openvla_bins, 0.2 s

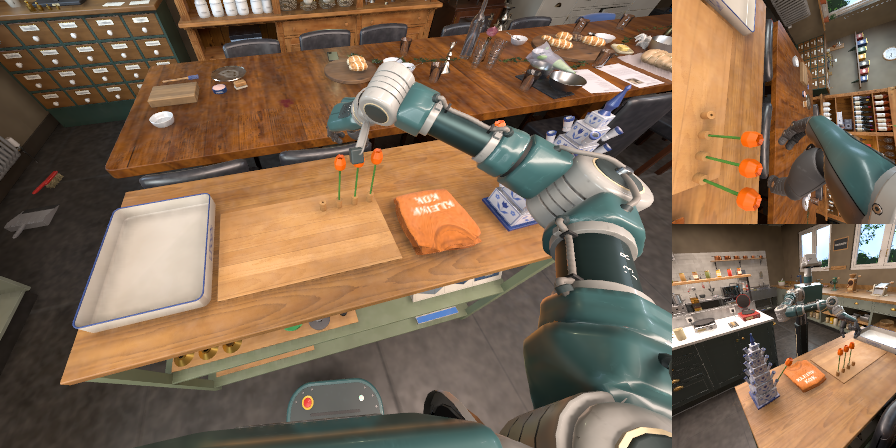R 39 -212 611, 28 11 95, -88 -36 30, 49, tips 15 15 125, 24 78 125, 7 79 126, -10 40 66, -21 40 59. Base. Camera 639, 0 -59 -81

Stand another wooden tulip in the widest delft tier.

111 137 135 132 123 124 129 128 128 128 128 128 128 128 128 128 128 128 128 128 128 128 128 128 128
